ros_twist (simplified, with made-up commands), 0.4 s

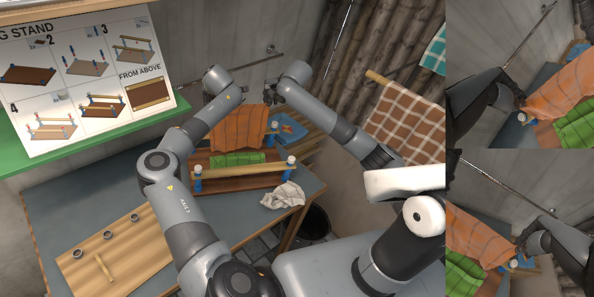R 753 -141 1079, 6 1 -100, 100 -4 6, 0, tips 15 47 123, 24 54 126, 6 54 127, -13 48 121. L 767 63 1078, 6 -1 -100, -99 11 -6, 0, tips 16 -40 124, 24 -51 125, 6 -49 125, -13 -48 121. Base. Camera -51 303 1730, 66 -23 -71, -27 -96 7

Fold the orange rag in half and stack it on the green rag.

right_twist: {linear: {x: -0.008, y: 0.000, z: -0.040}, angular: {x: -0.02, y: -0.01, z: 0.00}}
right_gripper: {position: 0.000}
right_thumb: {thumb_x: 0.000, thumb_y: 0.000, thumb_z: 0.000}
right_index: {index_x: 0.000, index_y: 0.000, index_z: 0.000}
right_middle: {middle_x: 0.000, middle_y: 0.000, middle_z: 0.000}
right_ring: {ring_x: 0.000, ring_y: 0.000, ring_z: 0.000}
left_twist: {linear: {x: -0.010, y: -0.001, z: -0.040}, angular: {x: 0.00, y: 0.00, z: 0.02}}
left_gripper: {position: 0.000}
left_thumb: {thumb_x: 0.000, thumb_y: 0.000, thumb_z: 0.000}
left_index: {index_x: 0.000, index_y: 0.000, index_z: 0.000}
left_middle: {middle_x: 0.000, middle_y: 0.000, middle_z: 0.000}
left_ring: {ring_x: 0.000, ring_y: 0.000, ring_z: 0.000}
cmd_vel: {linear: {x: 0.000, y: 0.000}, angular: {z: 0.000}}
